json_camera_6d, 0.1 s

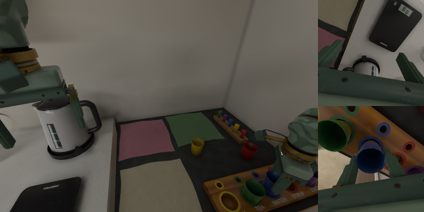R 362 230 417, 0 86 51, 51 -43 74, 51. L -226 50 273, 0 87 50, -88 24 -41, 110. Base. Head -28 30. Camera 1363, 0 -87 -50
{"right": {"position": [0.362, 0.230, 0.417], "rotation": [-0.858, -0.262, 0.442, 0.514, -0.434, 0.740], "gripper": 0.051}, "left": {"position": [-0.226, 0.050, 0.273], "rotation": [0.471, 0.442, -0.763, -0.882, 0.236, -0.408], "gripper": 0.110}, "base": [0.000, 0.000, 0.000], "head": [-0.488, 0.523]}

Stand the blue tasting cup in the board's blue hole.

{"right": {"position": [0.361, 0.230, 0.418], "rotation": [-0.858, -0.263, 0.442, 0.514, -0.434, 0.740], "gripper": 0.047}, "left": {"position": [-0.226, 0.050, 0.273], "rotation": [0.471, 0.442, -0.763, -0.882, 0.236, -0.408], "gripper": 0.110}, "base": [0.000, 0.000, 0.000], "head": [-0.489, 0.523]}
